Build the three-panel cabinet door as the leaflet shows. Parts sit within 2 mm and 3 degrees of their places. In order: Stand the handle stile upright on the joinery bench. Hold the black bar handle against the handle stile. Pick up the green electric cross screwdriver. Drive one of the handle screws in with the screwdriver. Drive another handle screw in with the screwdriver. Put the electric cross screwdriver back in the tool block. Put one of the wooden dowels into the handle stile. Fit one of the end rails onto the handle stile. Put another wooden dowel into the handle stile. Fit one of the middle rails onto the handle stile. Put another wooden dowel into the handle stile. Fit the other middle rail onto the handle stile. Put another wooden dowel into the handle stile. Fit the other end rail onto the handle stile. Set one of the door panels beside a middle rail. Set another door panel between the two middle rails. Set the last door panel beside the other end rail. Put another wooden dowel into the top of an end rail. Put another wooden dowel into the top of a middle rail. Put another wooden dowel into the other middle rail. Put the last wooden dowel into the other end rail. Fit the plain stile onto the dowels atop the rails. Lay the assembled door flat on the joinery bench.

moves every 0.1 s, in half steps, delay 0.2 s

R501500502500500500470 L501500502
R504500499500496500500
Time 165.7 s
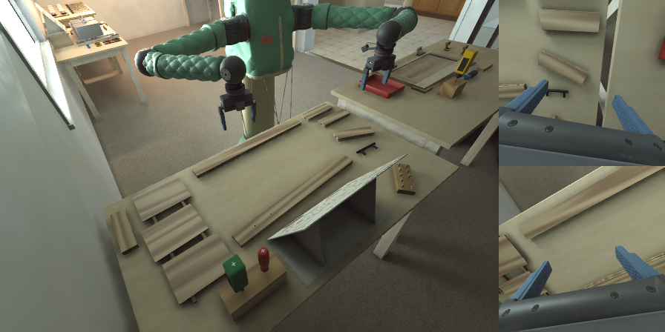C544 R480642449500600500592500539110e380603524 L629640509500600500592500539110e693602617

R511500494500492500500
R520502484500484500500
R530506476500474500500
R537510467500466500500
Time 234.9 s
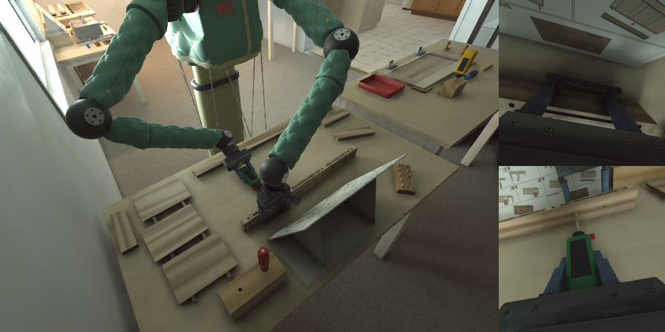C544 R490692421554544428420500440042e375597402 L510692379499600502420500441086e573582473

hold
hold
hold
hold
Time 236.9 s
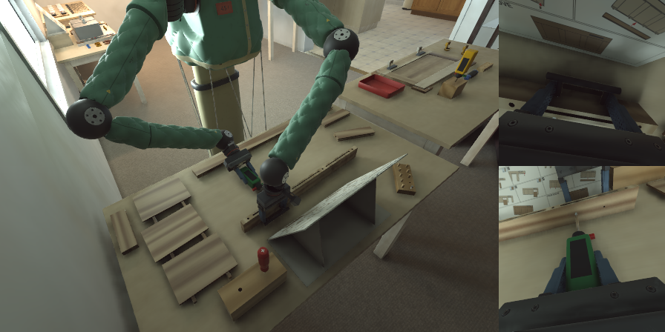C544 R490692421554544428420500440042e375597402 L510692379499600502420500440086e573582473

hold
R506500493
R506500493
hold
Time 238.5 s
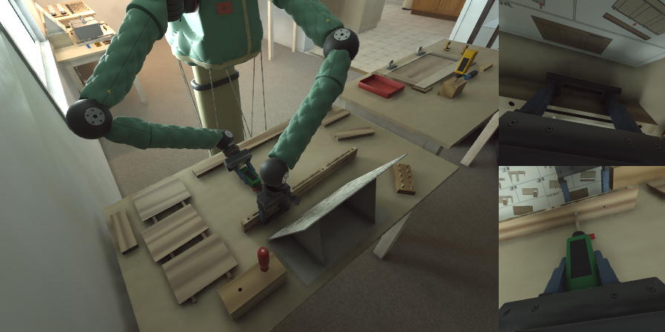C544 R490692420554544428420500440042e375597402 L510692379499600502420500440086e573582473

hold
hold
hold
R507500495
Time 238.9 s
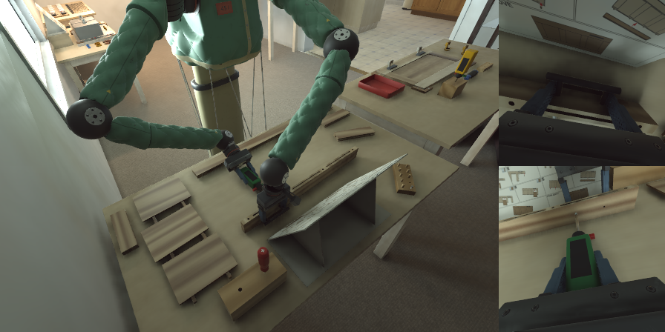C544 R490692420554544428420500440042e375597402 L510692379499600502420500440086e573582473

hold
R506500493
hold
hold
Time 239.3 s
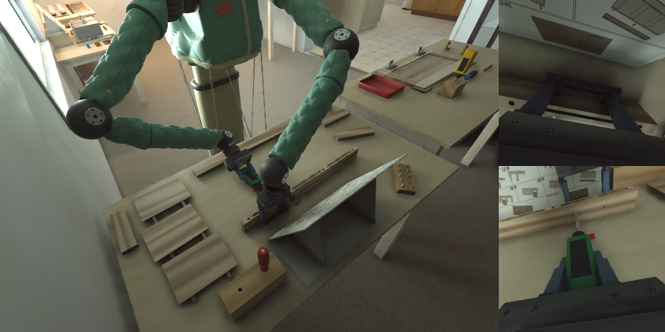C544 R490692420554544428420500440042e376597402 L510692379499600502420500440086e573582473

hold
R509500495
hold
hold
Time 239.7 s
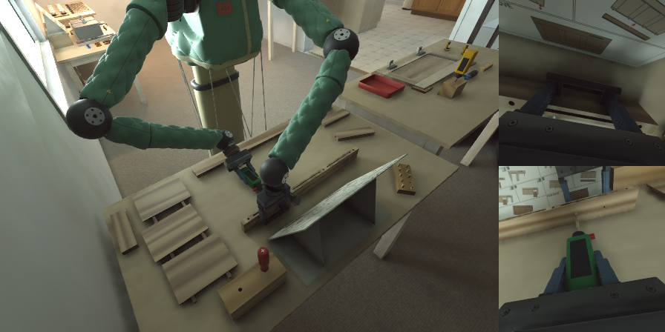C544 R490692420554544428420500440042e375597402 L510692379499600502420500440086e573582473

hold
hold
R504500499
R501500502
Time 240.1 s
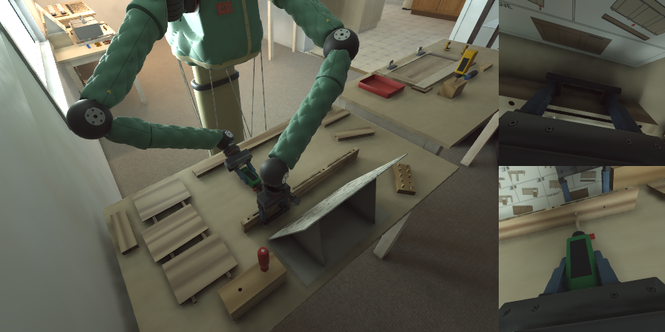C544 R490692420554544428420499440042e376597402 L510692379499600502420500440086e573582473

R493498511
R488496519
R483490528
R481484530
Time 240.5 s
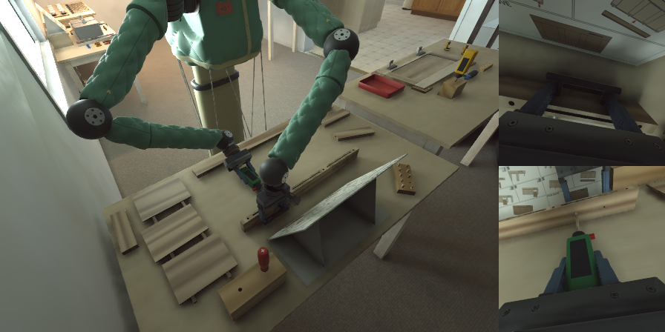C544 R490692421554544428420500440042e375597402 L509692379499600502420500440086e573582473

R484482525
R489486517
R495492508
hold
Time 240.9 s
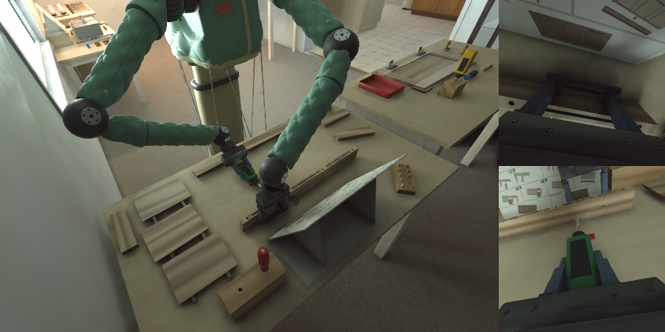C544 R486689426554544429420500440042e372597404 L509692379498600502420500440086e573583473

hold
hold
L501500502500498500518
hold
hold
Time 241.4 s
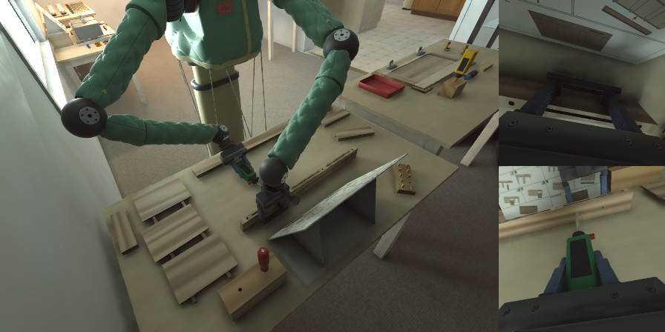C544 R486688426554544429420500440042e371596404 L509692379498600503420500440086e573583473

hold
L500494504
L500486504
L501470502
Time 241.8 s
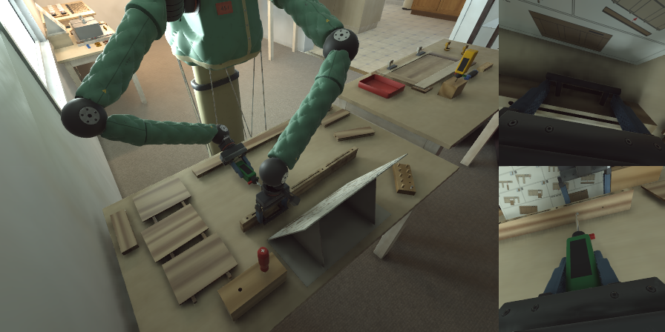C544 R486688426554544429420500440042e371596404 L509692379498600503420500439104e573583473

L501454502
L497442510499502498500
L491442521497502499500e521460499
Re507496495 L484452542495502498500e529458502
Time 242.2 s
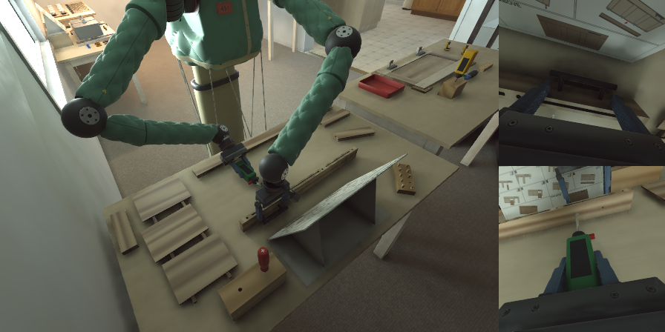C544 R486688426554544429420500440042e371596404 L509687379498600503421500439104e575580473

L481462565492500495500e538458510
R501498504 L483474587491500493500e545464518
L493480601489500493500e551468524
L508484608489500493500e560464531
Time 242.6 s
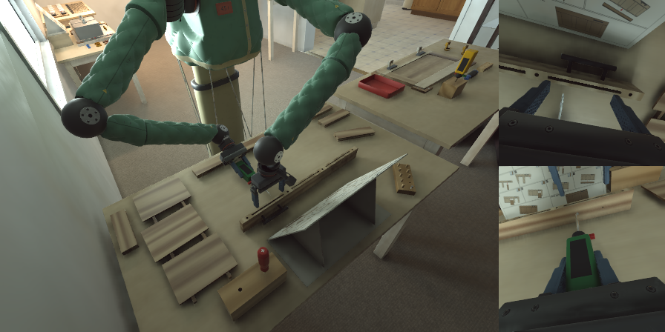C544 R485688426554544429420500439042e372596403 L506676387501600499420500440104e582570474

L523488609489500493500
L535488606488500492500
L543490606490500491500
R503494501 L550492601491500493500
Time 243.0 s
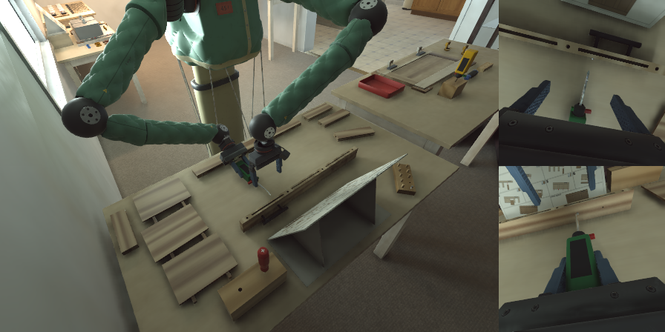C544 R486688427554544429420500440042e372596403 L507673407506599490420499440104e594562480

R508488499 L555494601491500493500e560474548
R516474498500502500500 L559494597491500493500e560480552
R522462496503502501500 L563494594491500493500e562482558
R523452494508504504500 L567498595491500493500e562486563
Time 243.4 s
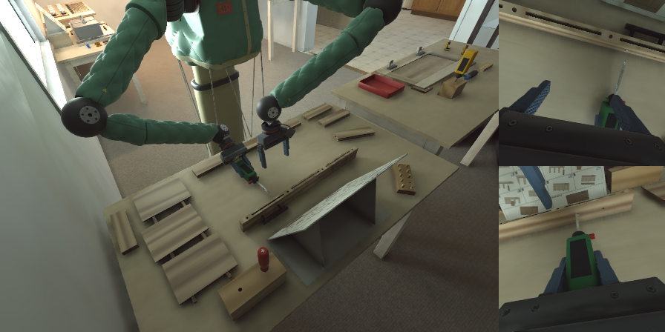C544 R486687426554544429420500440042e372595403 L516671428511598483420499440104e607557490

R519448493510508505500 L566496591491500493500
R515446494515510507500 L567498590493500492500
R509444495518512508500 L569498590493500492500
R505434492522514509500 L571500589493500494500
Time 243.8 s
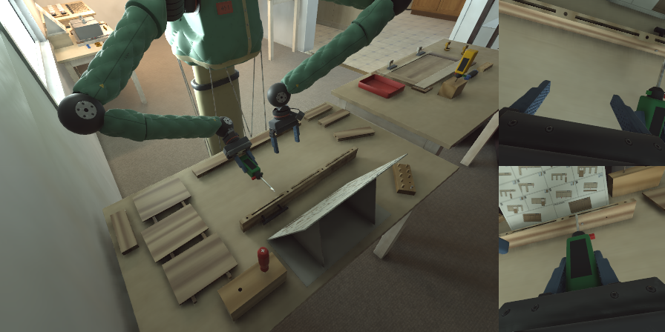C544 R491678425551549429418501442042e373591401 L530669447516596476420498440104e620553503

R502424493525518510500e498448482 L571502589493500494500e569528611
R498412490528520511500e501440480 L571504587493500494500e567540629
R498406490528522513500 L568506586e561550635
R494402489528524513500 L555504569497500497500e546530613
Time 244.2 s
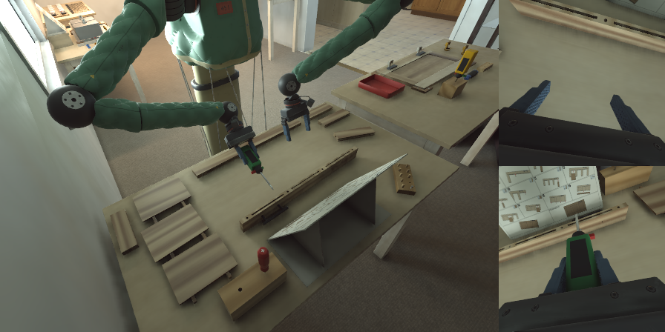C544 R492665423540563434413504451042e371583398 L544669465520593471419499441104e633554521

R491396488528526511500 L538506550e531522584
R488392485526528512500 L521504528e515518552
R490390485525530510500 Le507512525
R494388485522530509500 L501502504
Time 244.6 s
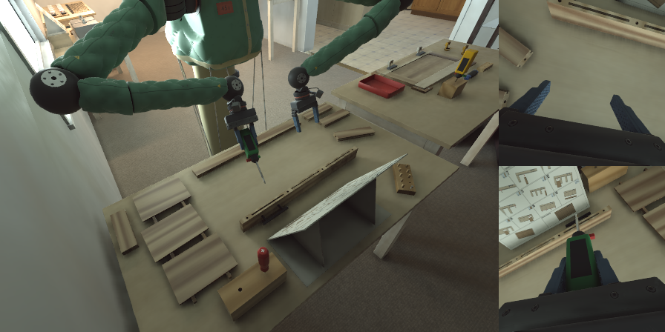C544 R490645420523579443406505468042e370570395 L556670479522592468419499441104e643561545

R494386485522530509500
R498386484521530509500
R503386484520530508500
R508384482517530506500e523446487
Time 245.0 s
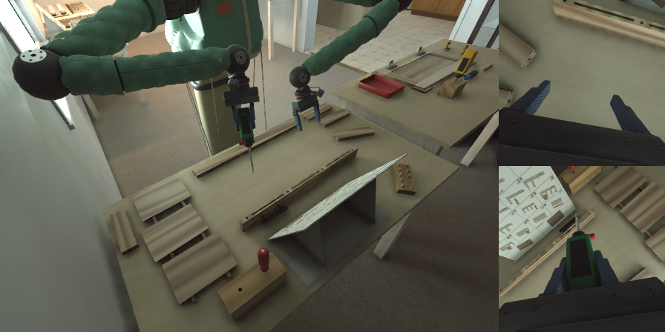C544 R489622417507589455401502488042e371558393 L557670481522592469419499441104e644563548

R514384480517530505500e527448488
R523388481514530503500e537448484
R531390480513530501500
R529416485509524501500
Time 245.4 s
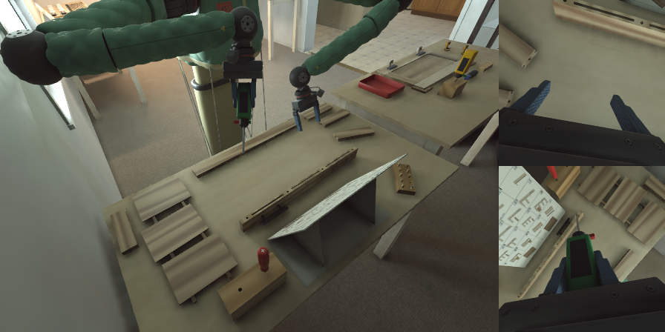C544 R490599413495594467400497509042e374547391 L557670481523592469420499441104e644563548

R516456492
R504490500500504500500
hold
R499500503500500500500
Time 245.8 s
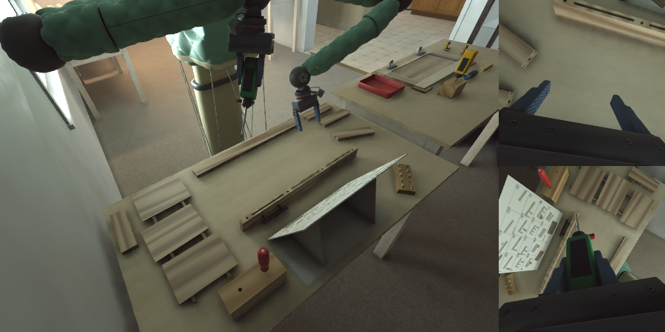C544 R495582410489596476403495525042e381540389 L557670481522592469419499441104e644563548

R514482497502506499500
R540448487506518500500
R566424482510526498500e574450486
R587426481512528498500e583416488
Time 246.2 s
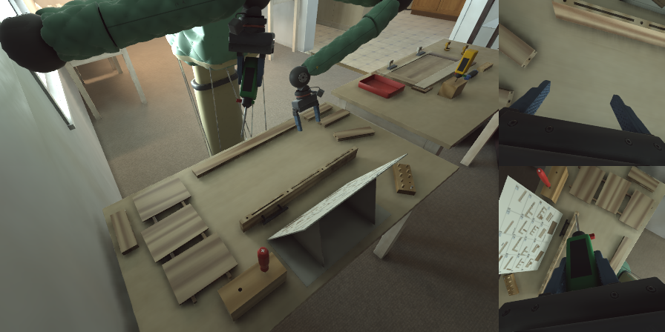C544 R496581409489597476404495526042e382540389 L557670481523592469420499441104e644563548

R596442484509528497500e585412492
R603458485508528493500e593444493
R608476486507528491500e597482492
R610492487507528491500e600498493
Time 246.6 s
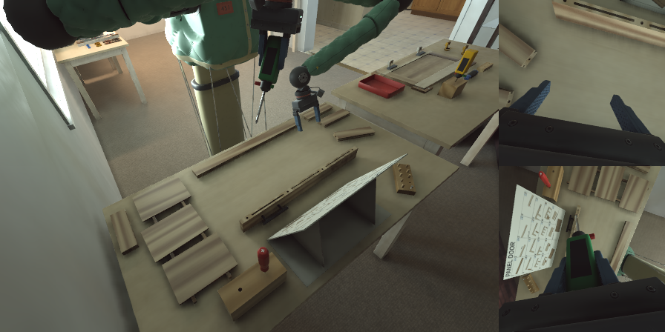C544 R512567405486598487410493544042e398526386 L557670481523592469420499441104e644563548

R615506489507528491500e600508495
R619516492508528486500e599518497
R615526494508528486500e589526499
R611532495507528485500e586526502
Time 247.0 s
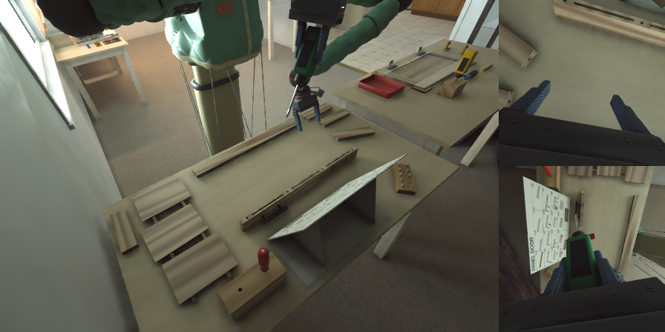C544 R535565402490599495421495561042e417523385 L557670481523592469419499441104e644563548

R610538498508528482500e581530504
R612544497508530480500
R609550496509528479500e570560506
R606554499509528478500e567570507
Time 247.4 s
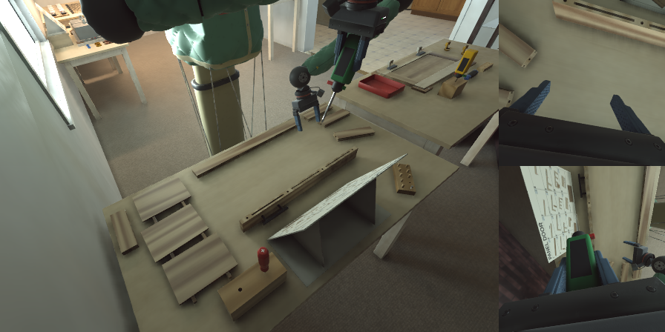C544 R559571401500600502435498576042e435527385 L557670481522592469420499441104e644563548

R604558500510528475500e561570509 Le500500500
R605560502509528473500e557564511
R603564500509528473500e554568514
R601568501512526474500e553570517
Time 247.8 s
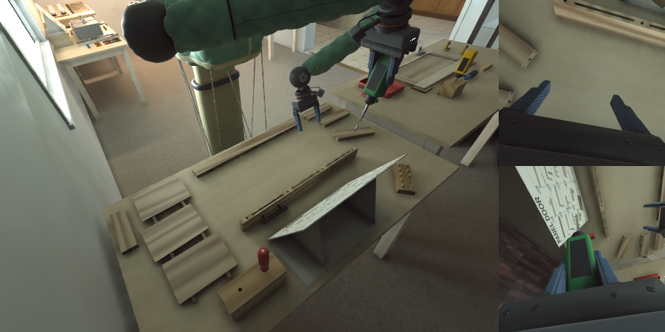C544 R582581400516598508451501587042e448539387 L557670481522592468420499441104e644563548

R595570503511522477500e556564520
R593578504509518478500e555564522
R589576503505512483500
R584578503502508489500
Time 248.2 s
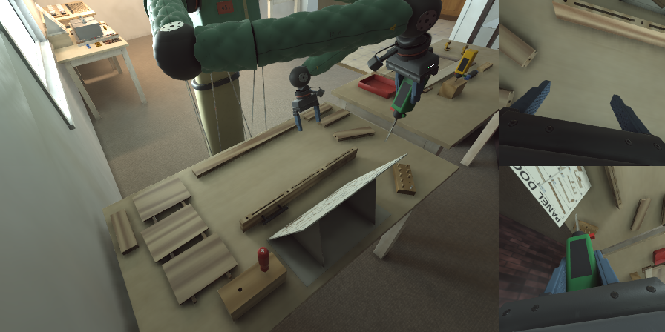C544 R604595400534594511468500595042e460551390 L557670481522592469420499441104e644563548

R577580508502504493500
R569580507
R558572506e565536538
R547566506
